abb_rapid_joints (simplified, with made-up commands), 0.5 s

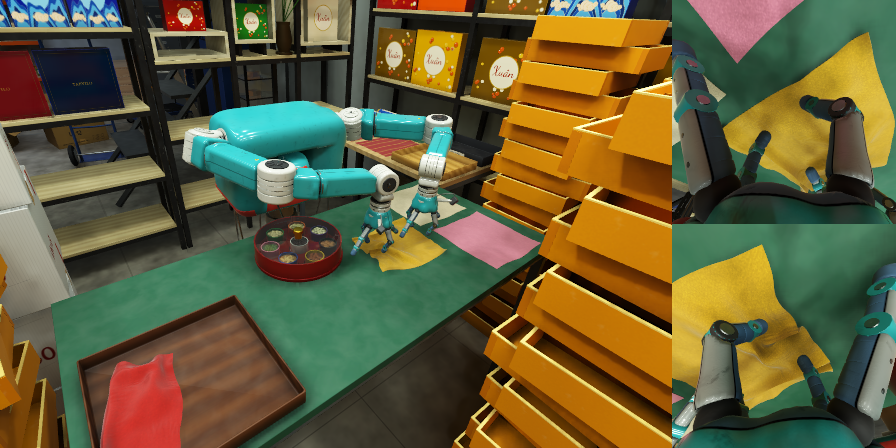R joints 97 9 -77 67 -89 86 70, 457 80 33, 0 0 -100, -99 -11 0, 51, tips 0 -32 123, 96 0 109, 0 32 123, -94 0 110. L joints 79 64 -73 105 -89 84 63, 469 263 37, -1 0 -100, 99 11 -1, 50, tips 0 31 123, 96 0 109, 0 -32 123, -96 0 109. Torso joints 321. Base. Camera 1097 -560 648, -68 52 -52, 59 81 4
T_ROB_R: MoveAbsJ [96.7,8.7,-77.4,66.7,-89.3,85.5,70.5], v10, fine, tool0;
T_ROB_R: g_MoveTo 50.8;
T_ROB_R: Set_thumb [0.0,-32.1,122.6];
T_ROB_R: Set_index [95.9,0.0,108.6];
T_ROB_R: Set_middle [0.0,32.1,122.8];
T_ROB_R: Set_ring [-94.2,0.0,110.3];
T_ROB_L: MoveAbsJ [79.3,64.2,-72.6,105.1,-89.0,84.3,63.5], v10, fine, tool0;
T_ROB_L: g_MoveTo 49.6;
T_ROB_L: Set_thumb [0.0,31.4,123.3];
T_ROB_L: Set_index [96.1,0.0,108.7];
T_ROB_L: Set_middle [0.0,-31.5,123.1];
T_ROB_L: Set_ring [-95.8,0.0,108.8];
Set_torso [321.3];
Set_base [0.0,0.0,0.0];

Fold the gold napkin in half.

T_ROB_R: MoveAbsJ [98.1,8.9,-76.4,60.9,-87.9,87.0,70.7], v80, fine, tool0;
T_ROB_R: g_MoveTo 51.1;
T_ROB_R: Set_thumb [0.0,-32.2,122.6];
T_ROB_R: Set_index [95.2,0.0,109.1];
T_ROB_R: Set_middle [0.0,32.2,122.7];
T_ROB_R: Set_ring [-97.1,0.0,107.5];
T_ROB_L: MoveAbsJ [81.3,61.5,-72.2,97.6,-88.1,86.2,60.1], v80, fine, tool0;
T_ROB_L: g_MoveTo 49.3;
T_ROB_L: Set_thumb [0.0,30.9,122.7];
T_ROB_L: Set_index [96.4,0.0,108.5];
T_ROB_L: Set_middle [0.0,-31.6,123.0];
T_ROB_L: Set_ring [-96.1,0.0,108.5];
Set_base [0.1,0.0,0.0];
